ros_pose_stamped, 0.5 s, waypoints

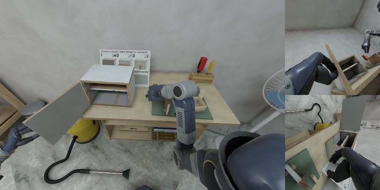R 506 -255 171, 64 -41 -65, 36 91 -22, 27, tips 15 27 124, 23 67 125, 7 69 125, -10 40 65, -21 39 59. L 536 339 114, 41 -86 -29, -14 26 -96, 7, tips 19 -35 124, 20 -55 125, 4 -59 127, -12 -50 122, -28 -52 109. Base. Head -20 43. Camera 111 -27 598, 69 -25 -68, -34 -94 0
right_pose: {position: {x: 0.5060, y: -0.2552, z: 0.1710}, orientation: {x: 0.125, y: 0.899, z: -0.175, w: 0.381}}
right_gripper: {position: 0.0265}
right_thumb: {thumb_x: 0.0152, thumb_y: 0.0268, thumb_z: 0.1240}
right_index: {index_x: 0.0234, index_y: 0.0673, index_z: 0.1252}
right_middle: {middle_x: 0.0065, middle_y: 0.0695, middle_z: 0.1249}
right_ring: {ring_x: -0.0101, ring_y: 0.0399, ring_z: 0.0653}
right_little: {little_x: -0.0210, little_y: 0.0391, little_z: 0.0588}
left_pose: {position: {x: 0.5362, y: 0.3390, z: 0.1141}, orientation: {x: -0.182, y: 0.783, z: -0.581, w: 0.128}}
left_gripper: {position: 0.0074}
left_thumb: {thumb_x: 0.0189, thumb_y: -0.0349, thumb_z: 0.1240}
left_index: {index_x: 0.0200, index_y: -0.0552, index_z: 0.1250}
left_middle: {middle_x: 0.0041, middle_y: -0.0594, middle_z: 0.1271}
left_ring: {ring_x: -0.0124, ring_y: -0.0505, ring_z: 0.1218}
left_little: {little_x: -0.0281, little_y: -0.0523, little_z: 0.1092}
base: {forward: 0.0000, left: 0.0000, turn_left: 0.000}
head: {pan: -0.349, tilt: 0.749}

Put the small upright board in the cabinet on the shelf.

right_pose: {position: {x: 0.5027, y: -0.3320, z: 0.1595}, orientation: {x: 0.204, y: 0.916, z: -0.078, w: 0.336}}
right_gripper: {position: 0.0301}
right_thumb: {thumb_x: 0.0148, thumb_y: 0.0236, thumb_z: 0.1243}
right_index: {index_x: 0.0234, index_y: 0.0691, index_z: 0.1256}
right_middle: {middle_x: 0.0065, middle_y: 0.0690, middle_z: 0.1248}
right_ring: {ring_x: -0.0102, ring_y: 0.0400, ring_z: 0.0649}
right_little: {little_x: -0.0214, little_y: 0.0390, little_z: 0.0597}
left_pose: {position: {x: 0.5378, y: 0.3380, z: 0.1125}, orientation: {x: -0.180, y: 0.785, z: -0.579, w: 0.131}}
left_gripper: {position: 0.0000}
left_thumb: {thumb_x: 0.0105, thumb_y: -0.0447, thumb_z: 0.1205}
left_index: {index_x: 0.0202, index_y: -0.0487, index_z: 0.1228}
left_middle: {middle_x: 0.0046, middle_y: -0.0507, middle_z: 0.1232}
left_ring: {ring_x: -0.0125, ring_y: -0.0504, ring_z: 0.1218}
left_little: {little_x: -0.0279, little_y: -0.0532, little_z: 0.1092}
base: {forward: 0.0000, left: -0.0001, turn_left: 0.001}
